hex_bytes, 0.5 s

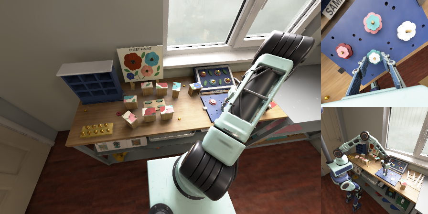R 481 691 492, 0 100 0, 95 0 -31, 47. Base. Head -8 54. Camera 740, 0 81 59, 100 0 0

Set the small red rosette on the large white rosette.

7EA7E06D0800800800AB9800800800800800
